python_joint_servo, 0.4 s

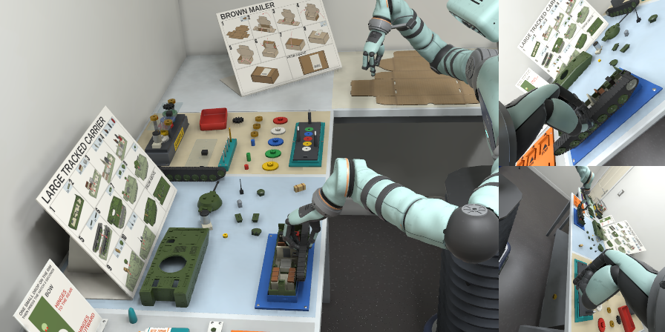R joints 25 70 34 120 153 -128 29, 390 -349 201, 0 0 -100, 53 85 0, 0, tips 17 37 68, 14 40 105, 5 36 63. L joints 75 86 -60 120 80 -74 83, 548 283 80, 1 0 -100, -100 -1 -1, 10, tips 13 -27 104, 17 -49 105, 4 -50 105. Torso joints 149. Base. Camera 437 1327 919, 17 -84 -52, -99 -15 -9
right.servo_j([0.440, 1.224, 0.590, 2.089, 2.669, -2.233, 0.504])
right.gripper.move(0.000)
right.move_thumb(0.017, 0.037, 0.068)
right.move_index(0.014, 0.040, 0.105)
right.move_middle(0.005, 0.036, 0.063)
left.servo_j([1.307, 1.504, -1.049, 2.094, 1.402, -1.299, 1.456])
left.gripper.move(0.010)
left.move_thumb(0.013, -0.027, 0.104)
left.move_index(0.017, -0.049, 0.105)
left.move_middle(0.004, -0.050, 0.105)
torso.move(0.149)
base.move(0.000, 0.000, 0.000)

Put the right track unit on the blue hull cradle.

right.move_index(0.014, 0.040, 0.104)
left.servo_j([1.271, 1.500, -1.055, 2.107, 1.344, -1.270, 1.477])
left.gripper.move(0.000)
left.move_thumb(0.015, -0.047, 0.096)
left.move_index(0.016, -0.036, 0.099)
left.move_middle(0.004, -0.043, 0.102)
base.move(0.000, 0.000, 0.001)
